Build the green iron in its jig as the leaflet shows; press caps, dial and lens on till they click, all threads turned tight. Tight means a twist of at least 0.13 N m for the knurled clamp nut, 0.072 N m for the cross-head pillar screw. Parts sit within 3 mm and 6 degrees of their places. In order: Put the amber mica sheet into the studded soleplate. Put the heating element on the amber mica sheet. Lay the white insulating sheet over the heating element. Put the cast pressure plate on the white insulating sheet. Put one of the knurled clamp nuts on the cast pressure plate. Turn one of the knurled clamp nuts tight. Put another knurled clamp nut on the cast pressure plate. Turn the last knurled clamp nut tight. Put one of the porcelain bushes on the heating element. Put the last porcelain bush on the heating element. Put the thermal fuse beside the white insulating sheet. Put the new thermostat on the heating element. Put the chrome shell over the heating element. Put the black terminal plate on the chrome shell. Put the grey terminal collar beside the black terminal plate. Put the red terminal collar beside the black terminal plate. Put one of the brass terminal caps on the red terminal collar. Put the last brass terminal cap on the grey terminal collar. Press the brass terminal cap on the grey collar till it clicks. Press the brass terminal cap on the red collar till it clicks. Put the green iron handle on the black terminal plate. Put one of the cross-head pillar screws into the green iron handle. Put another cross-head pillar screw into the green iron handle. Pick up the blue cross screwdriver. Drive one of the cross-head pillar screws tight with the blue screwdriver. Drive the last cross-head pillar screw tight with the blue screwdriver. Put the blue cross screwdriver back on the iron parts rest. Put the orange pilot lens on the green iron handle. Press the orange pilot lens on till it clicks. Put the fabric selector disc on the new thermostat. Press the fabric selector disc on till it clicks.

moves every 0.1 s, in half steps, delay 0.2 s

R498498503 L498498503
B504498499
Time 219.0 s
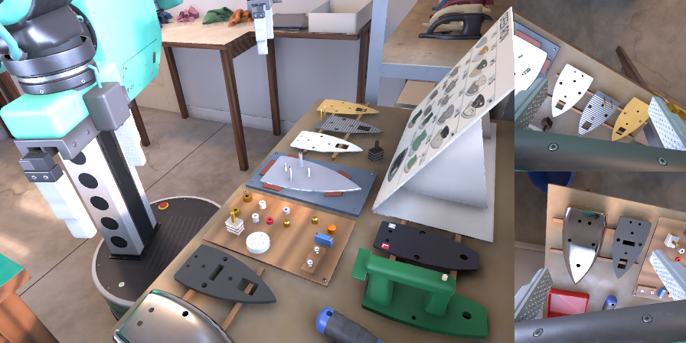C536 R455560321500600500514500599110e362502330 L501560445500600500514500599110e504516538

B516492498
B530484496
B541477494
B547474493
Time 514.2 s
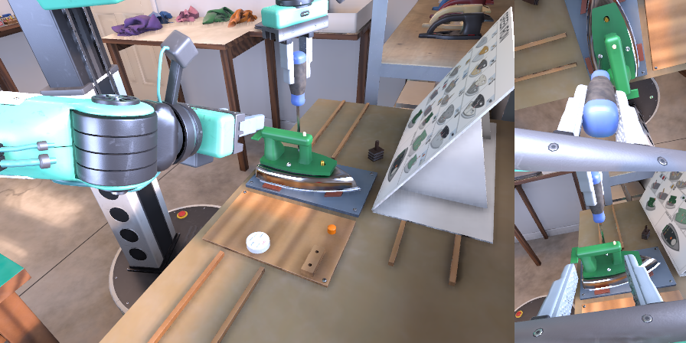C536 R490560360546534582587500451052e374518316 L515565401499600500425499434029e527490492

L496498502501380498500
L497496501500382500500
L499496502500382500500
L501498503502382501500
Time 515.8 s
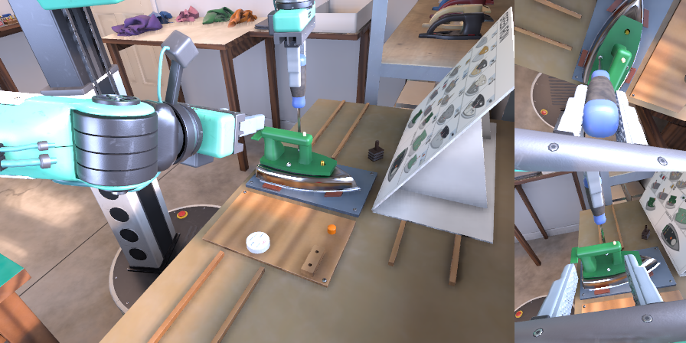C536 R490560360546534582587500451052e374518316 L515566401500600500457500410029e527492492

L497500505499620502500
L498500503499620502500
L498500503502618501500
L496500502502620501500
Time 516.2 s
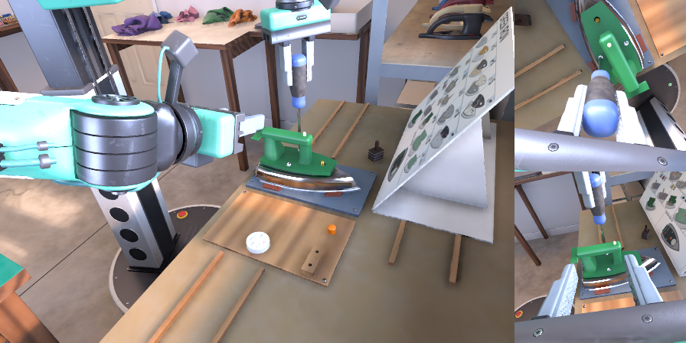C536 R490560360546534582587500451052e374518316 L515566401500600499403500475029e527490492

L498500503502620501500
L498500503501620503500
L500500504501620503500
L498500503502620501500
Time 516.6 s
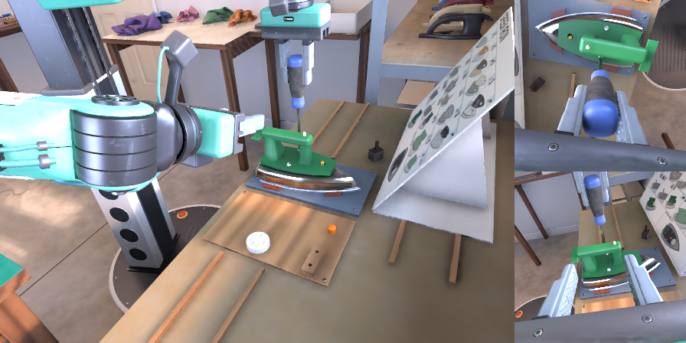C536 R490560360546534582587500451052e374518316 L515566401501600500419500558029e527489491

L498500503502622501500
L498500503502620501500
L498500503502620501500
L498500503500618500500
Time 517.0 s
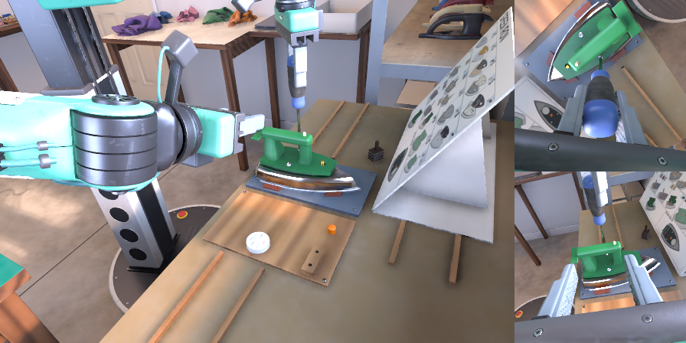C536 R490560360546534582587500451052e374518316 L515566401500600500492500600029e527488491

L498500503500612500500
L498500503500572500500
L498500503502528501500
hold
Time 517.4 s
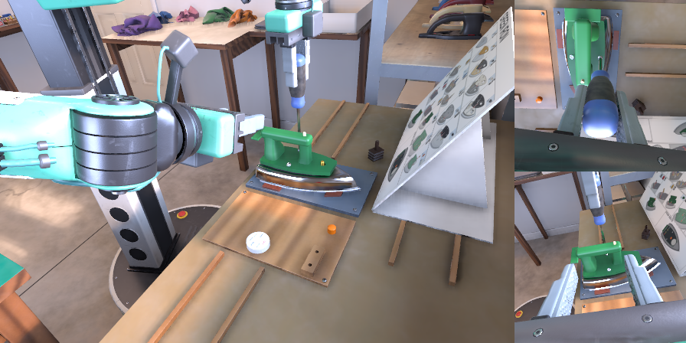C536 R490560360546534582587500451052e374518316 L515566401501600500567500574029e527487491

hold
L498494503500492500500
L498490503500476500500
L500490504502440501500
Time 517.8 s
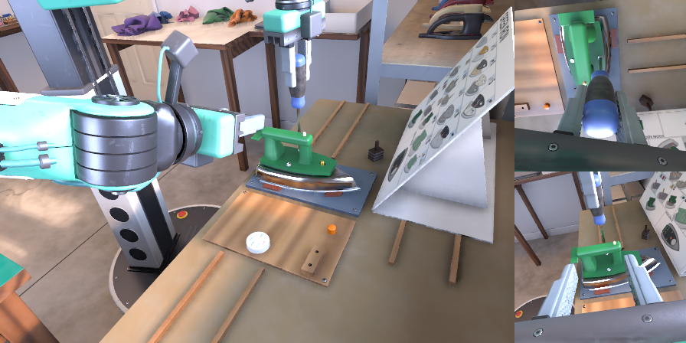C536 R490560360546534582587500451052e374518316 L515566401500600500571500571029e527487491

L500494504503404499500e498498496
L499496502501384498500
L499498502501382498500
L498500503500382500500
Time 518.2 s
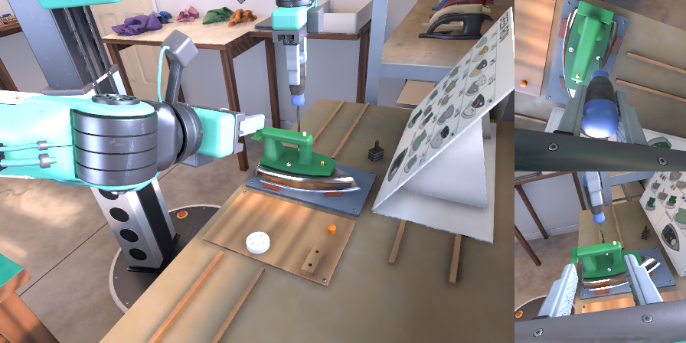C536 R490560360546534582587500451052e374518316 L515565402500600501528499596029e527486491

L498498503500382500500
L498496503500382500500
L498496503501382498500
L498496503501382498500e499500497
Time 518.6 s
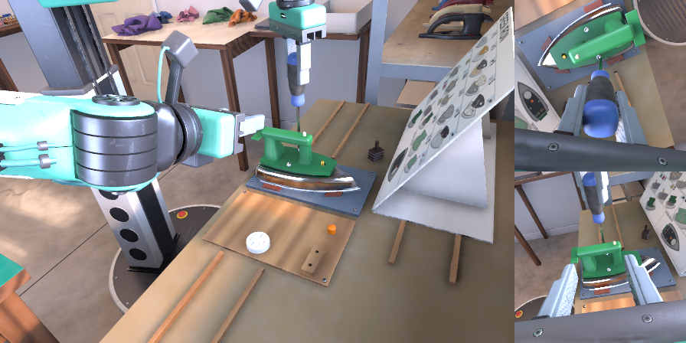C536 R490560360546534582587500451052e374517317 L515565402499600501445499584029e527487491

L496498502501382498500
L497498501501382498500
L497498501500382500500
L498496503500382500500
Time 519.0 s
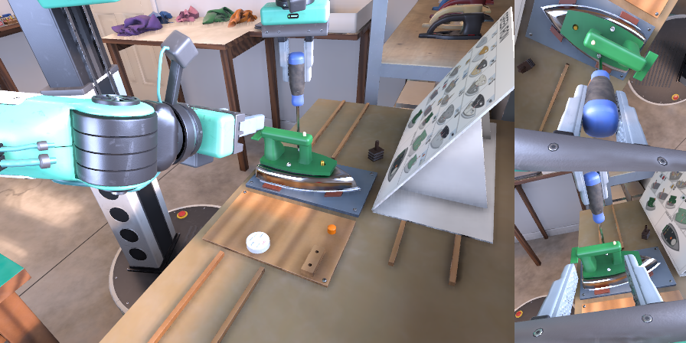C536 R490560360546534582587500451052e374518317 L515565402499600501401499513029e527488491

L498498503501382498500
L499498502501380498500
L497498501501382498500
L497498501501382498500
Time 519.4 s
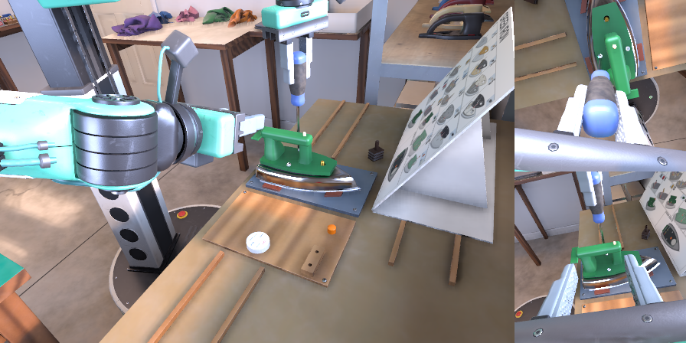C536 R490560360546534582587500451052e374518317 L515565401499600500426500433029e527489492

L497498501500384500500
L499496502500382500500
L501498503500380500500e499504497
L499498502501380498500
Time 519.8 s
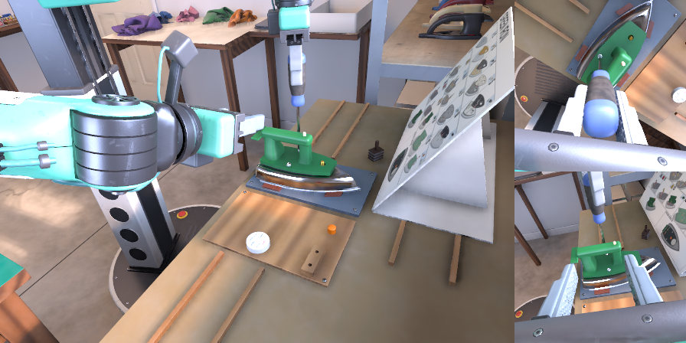C536 R490560360546534582587500451052e374518317 L515565401500600499501499400029e527491492

L499498502503390499500
L496502502500430500500
L498508503500482500500
L498506503500544500500
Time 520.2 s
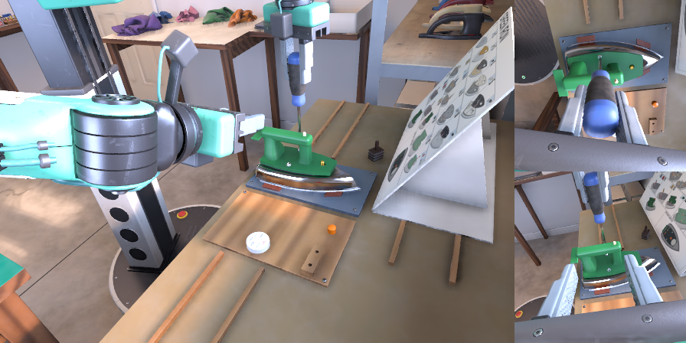C536 R490560360546534582587500451052e374518316 L515565401500600500574500432029e526492492

L498500503499592502500
L498500503497616501500
L498500503497620501500
L496500502499620502500
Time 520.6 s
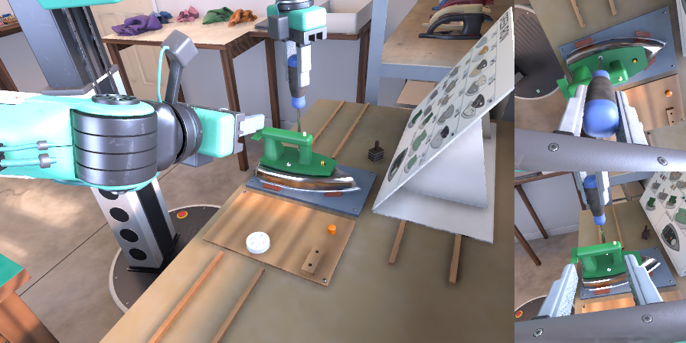C536 R490560360546534582587500451052e374518316 L515566401500600500542500409029e526493492

L496500502499620502500
L496500502499620502500
L497500505499620502500
L497500505499622502500
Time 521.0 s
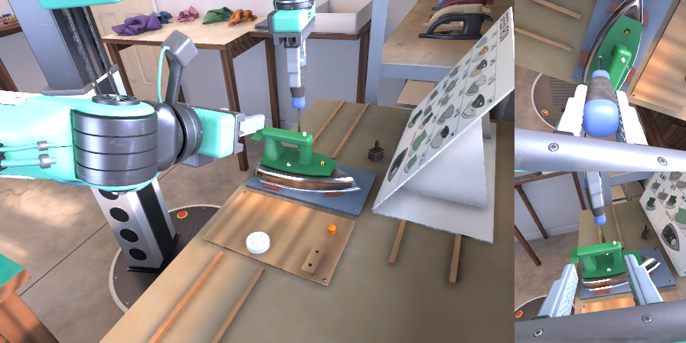C536 R490560360546534582587500451052e374518316 L515566401500600500458500409029e527491492

L497500505499618502500
L498500503501618503500
L498500503501620503500
L498500503501622503500
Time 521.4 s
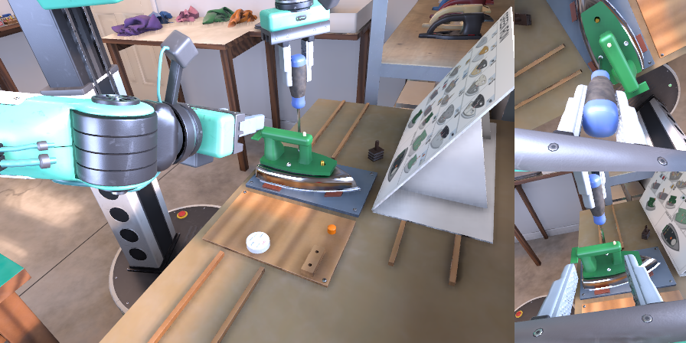C536 R490560360546534582587500451052e374518316 L515566401501600499403500474029e527489492

L497500505501620503500
L498500503502620501500
L498500503502620501500
L498500503502622501500
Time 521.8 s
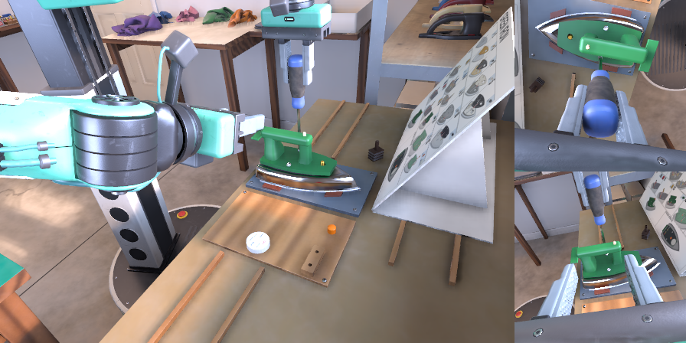C536 R490560360546534582587500451052e374518316 L515566401500600500418501557029e527488491

L500500504502620501500
L498500503502620501500
L498500503502620501500
L498500503500620500500
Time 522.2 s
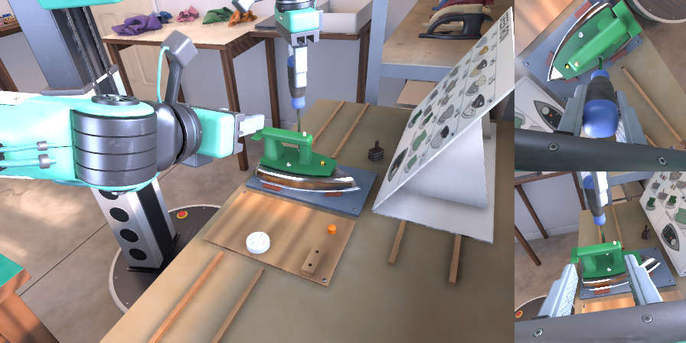C536 R490560360546534582587500451052e374518316 L515566401500600500492500600029e527487491

L498500503500612500500
L498500503502574501500
hold
hold
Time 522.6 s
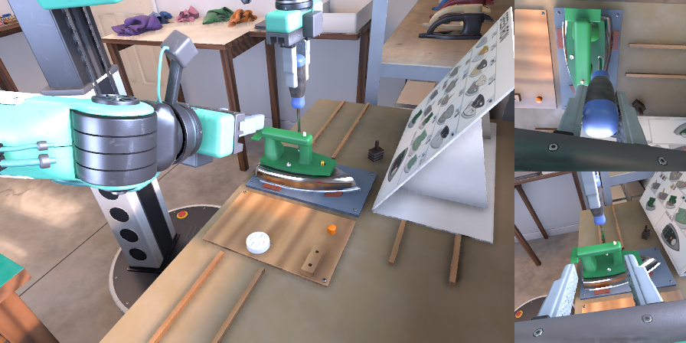C536 R490560360546534582587500451052e374518316 L515566401500600499567500574029e527486491

hold
L498494503500492500500
L498490503502478501500
L498490503503440499500
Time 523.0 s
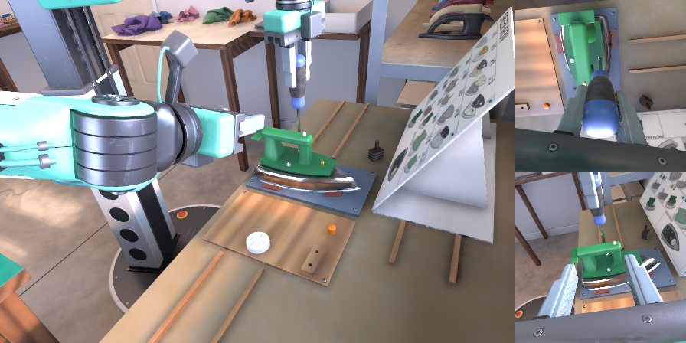C536 R490560360546534582587500451052e374518316 L515566401500600500570500571029e527486491

L498494503503404499500
L499496502501386498500
L501496503500382500500e499500497
L500498504498382499500
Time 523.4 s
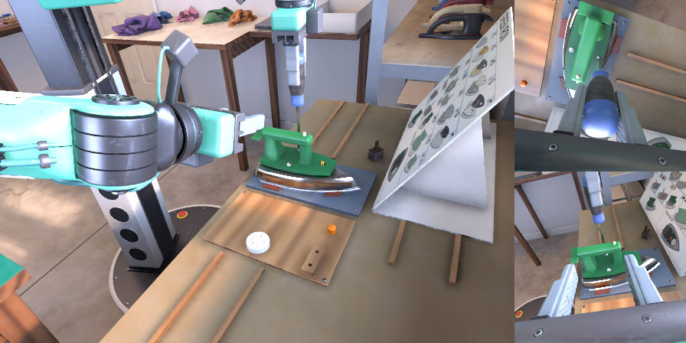C536 R490560360546534582587500451052e374518316 L515565401500600501527499596029e527486490

L500498504501380498500
L498498503501382498500
L497496501501384498500
L496498502500382500500
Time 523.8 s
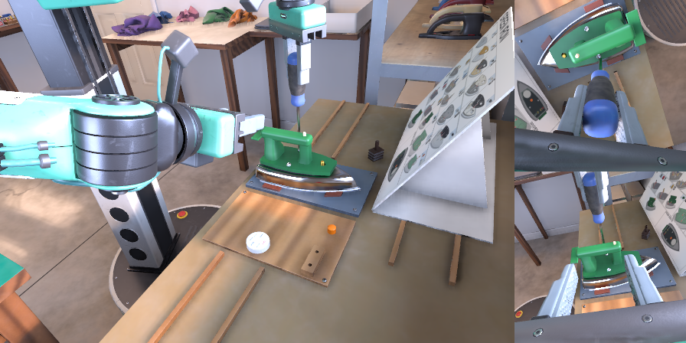C536 R490560360546534582587500451052e374518316 L515565402500600501445499583029e527486491

L496498502500382500500
L498498503501382498500
L498498503501382498500
L497498501500382500500
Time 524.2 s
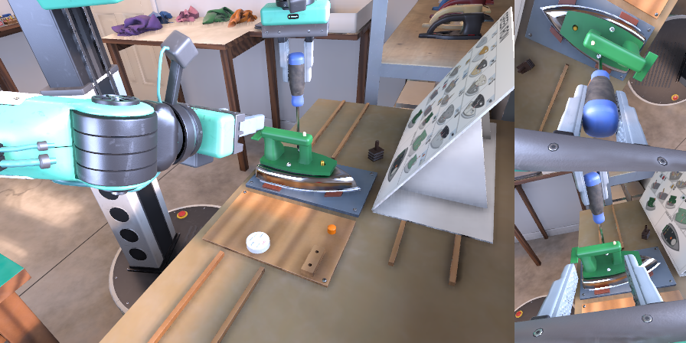C536 R490560360546534582587500451052e374518316 L515565401499600500401499513029e527487491

L497498501500382500500
L499496502501380498500
L498496503501382498500
L499498502501382498500
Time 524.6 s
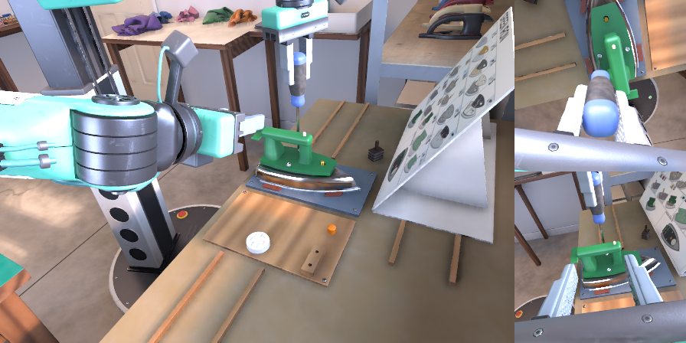C536 R490560360546534582587500451052e374518316 L515565401499600500425499433029e527489492

L499498502501384498500
L497498501500382500500
L497498501500382500500
L499498502500382500500
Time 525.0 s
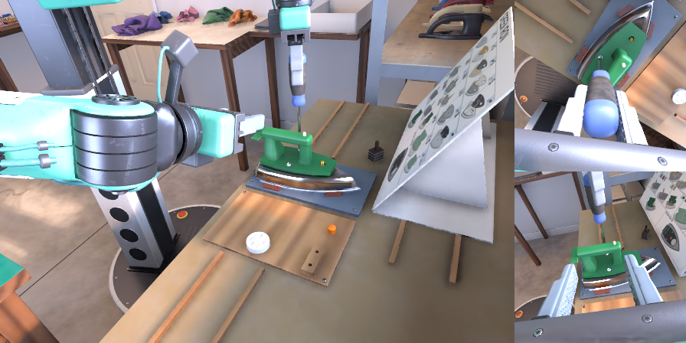C536 R490560360546534582587500451052e374518316 L515565401500600500502500400029e527490492

L499498502500390500500e498506496
L498502503500428500500
L498506503500480500500
L498506503500542500500
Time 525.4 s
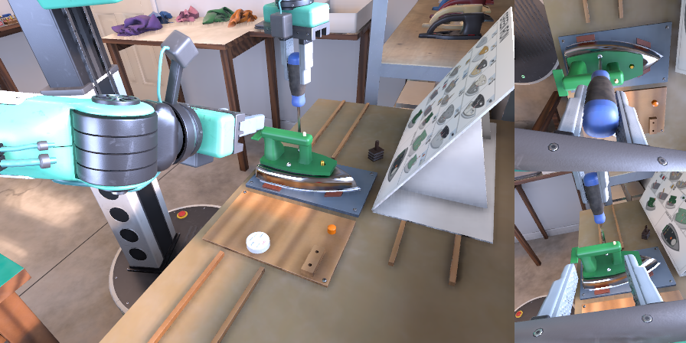C536 R490560360546534582587500451052e374518316 L515565401500600499573499432029e527492492

L499502502500592500500
L498500503499614502500
L498500503499618502500
L498500503497616501500
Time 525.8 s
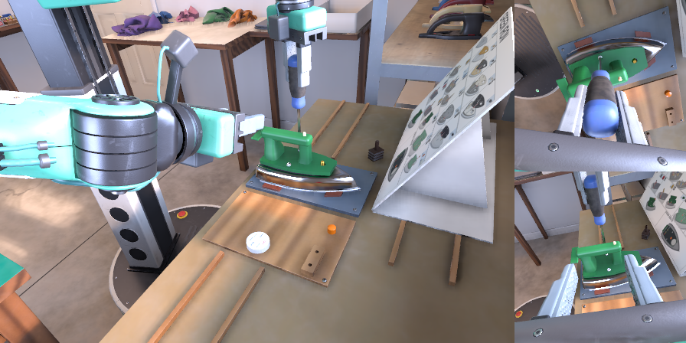C536 R490560360546534582587500451052e374518317 L515566401500600500542500409029e526492492

L495500504497616501500
L495500504499618502500
L496500502499620502500
L498500503499620502500
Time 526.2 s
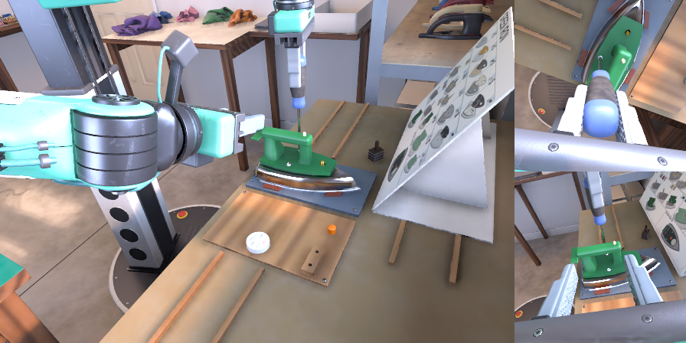C536 R490560360546534582587500451052e374518317 L515566401500600499460500408029e527490492

L498500503499616502500
L498500503499618502500
L498500503501618503500
L498500503501618503500
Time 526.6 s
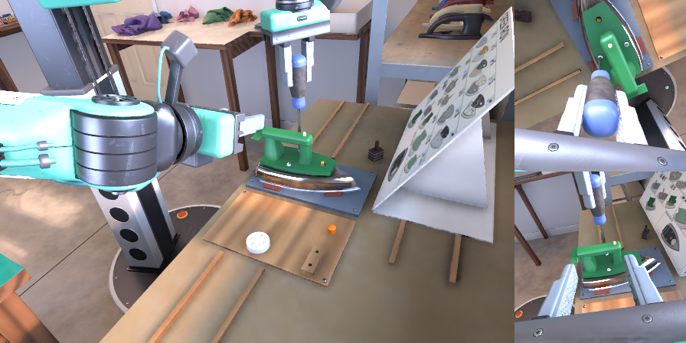C536 R490560360546534582587500451052e374518317 L515566401500600499405500470029e527489492

L497500505502618501500
L497500505500618500500
L497500505502618501500
L498500503502618501500
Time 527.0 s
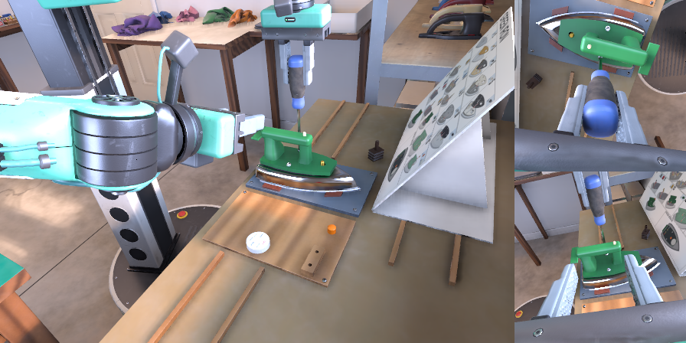C536 R490560360546534582587500451052e374518317 L515566401500600500415501553029e527488491

L498500503502618501500
L498500503502618501500
L498500503502612501500
L498500503502572501500
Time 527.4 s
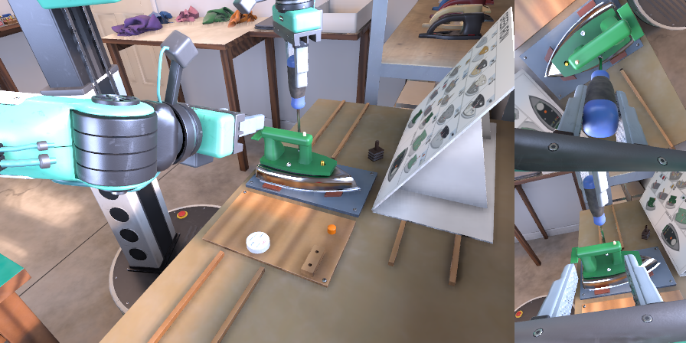C536 R490560360546534582587500451052e374518317 L515566401500600499483501599029e527487491

L498500503502528501500
hold
hold
L498500503502544501500
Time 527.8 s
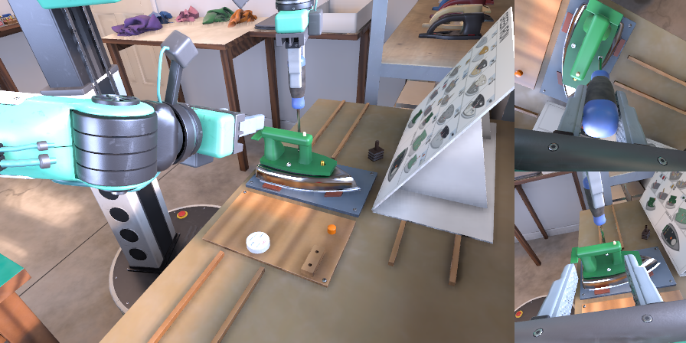C536 R490560360546534582587500451052e374518317 L515566401500600499525500597029e527486491

L498500503502580501500
L498500503502562501500
L498500503502524501500
hold
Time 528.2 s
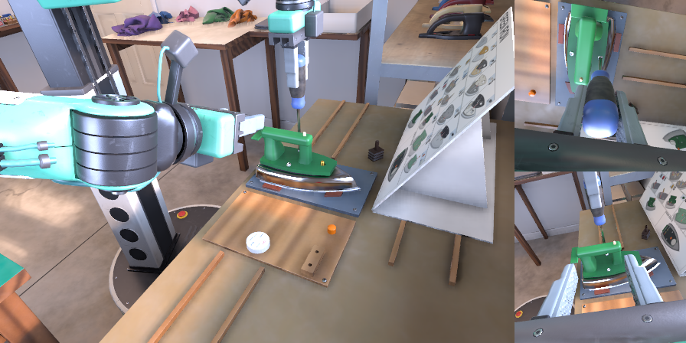C536 R490560360546534582587500451052e374518316 L515566401500600500556500583029e527486491

hold
L498490503503484499500
L498478503503464499500
L498458503503434499500
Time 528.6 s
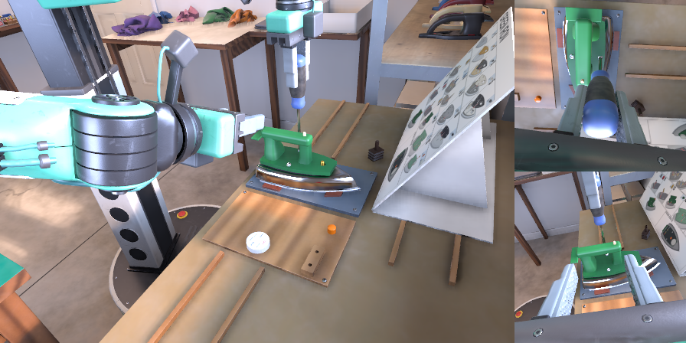C536 R490560360546534582587500451052e374518316 L515566401500600500559500580029e527486491

L498446503500410500500
Re503504499 L498442503500396500500e503466502
L497442501500392500500
L492452490501392498500
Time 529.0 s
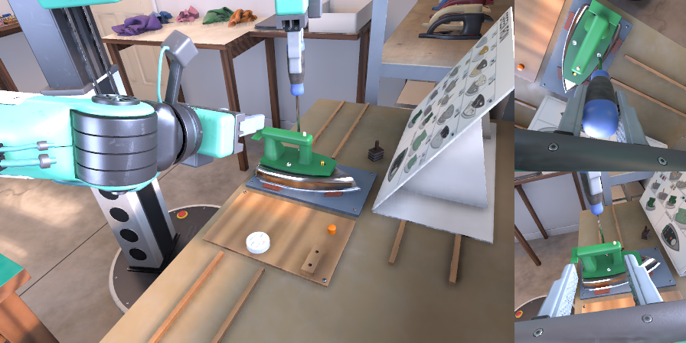C536 R490560360546534582587500451052e374518317 L515558401500600501511499599029e527482491

L485466479501390498500
L475482468500390500500
L472492461500390500500
L472502461501392498500
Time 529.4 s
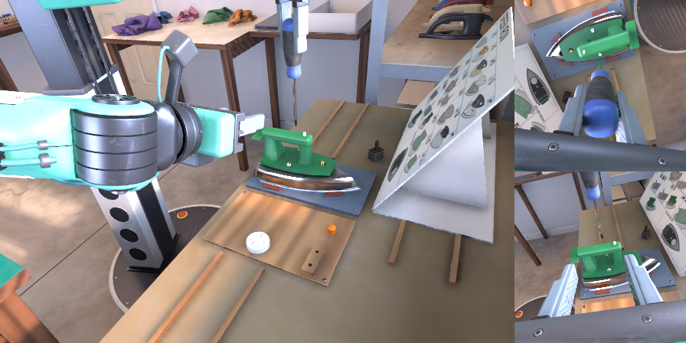C536 R490560360546534582587500451052e374518317 L513550398500600501437499577029e527476489

L475508465501392498500
L480516476498392499500
R500498507501500498500 L485526486498390499500
R512496526509500494500 L492536497500390500500
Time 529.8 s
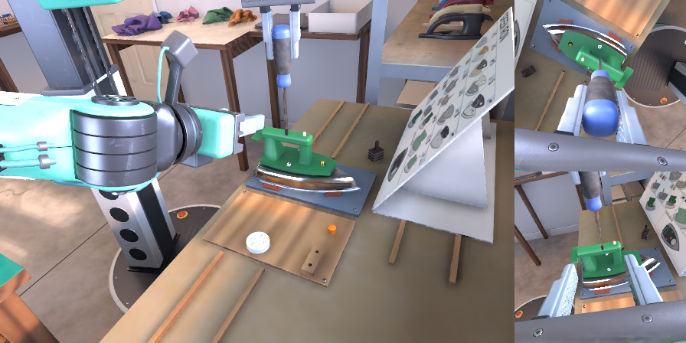C536 R490560360546534582587500451052e374518316 L508551390499600501400499510029e523477481

R526494549518502490500 L496540502500390500500
R538494571528502485500 L498540503498396499500
R543492582532500483500 L498536503498408499500
R541494578526500485500e537580542 L496522502500442500500
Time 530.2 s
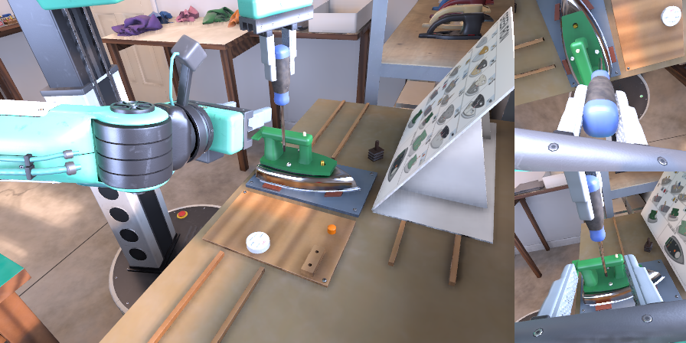C536 R494559366548524584587500450052e375524319 L507559388499600499424499436029e522480478

R535496565513500491500 L496506502500478500500
R527500555505500496500
R526500552
R524500548
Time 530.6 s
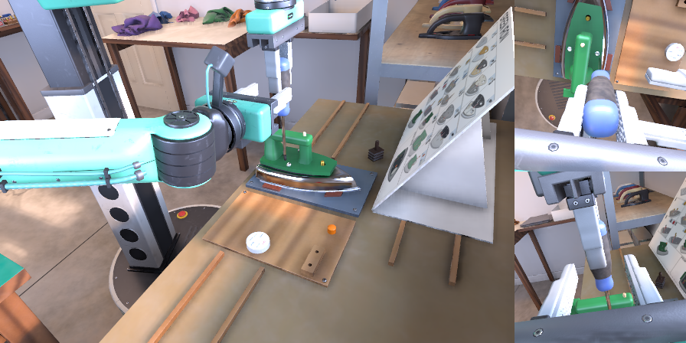C536 R502559381550507587587500450052e382540327 L506563388500600499450499413029e522483478

R523500543
R513500527
hold
hold
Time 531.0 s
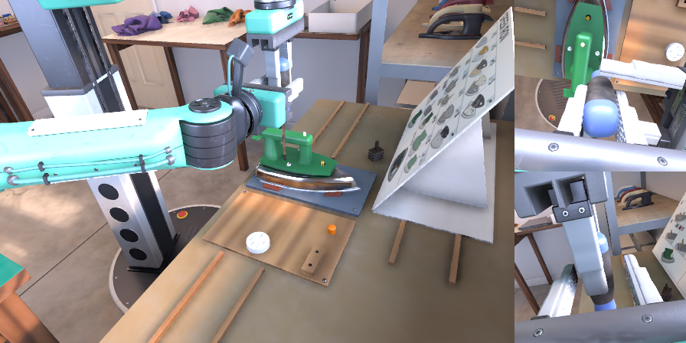C536 R508559390549506587587501450052e388545329 L506563389500600499450499413029e522483478

hold
hold
R499498502500500500469
hold
hold
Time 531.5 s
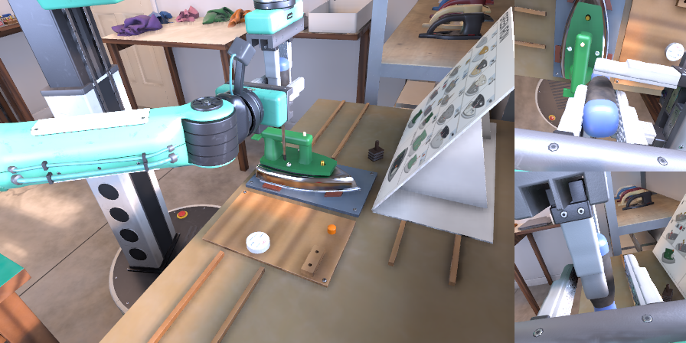C536 R508559391550506587587501450052e389545329 L506563388500600499450499413029e522483478

R500498500
hold
hold
hold
L495498504502500501521
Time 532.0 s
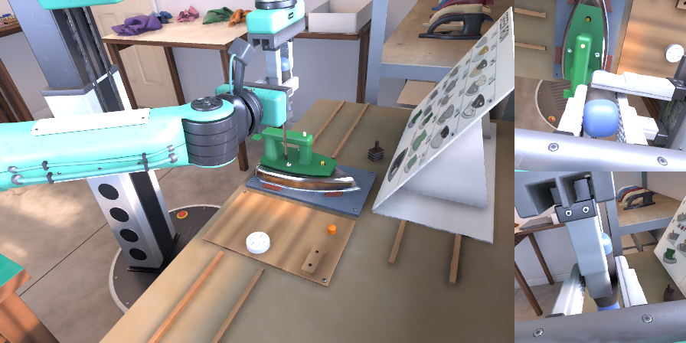C536 R507559391549506587587501451033e389545330 L507563388500600498450499413029e522483478

hold
L498498503500500500500
hold
L498482503
L498452503
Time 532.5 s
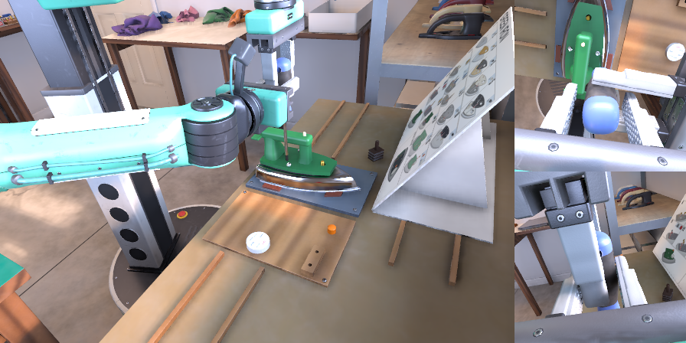C536 R508559391550506587587501450033e389545330 L506563388500600499450499413050e522483478

L500426504
L502414508
L514428530
L534460566
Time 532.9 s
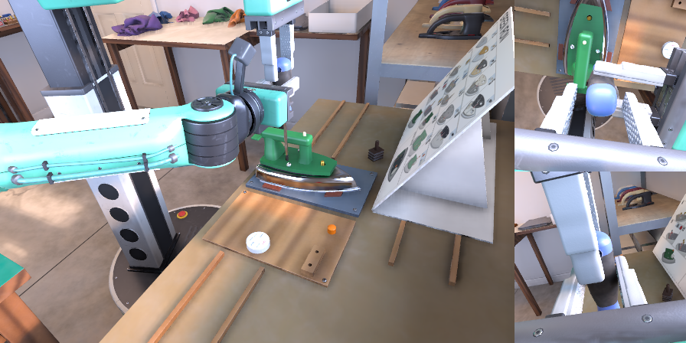C536 R508559391550506587587501450033e389545330 L506555389500600499450499413050e522478479

R490496489 L547492584500508500500
R476490463 L544516580500526500500
R463486434 L532534565500552500500
R456484416 L525548554502580501500
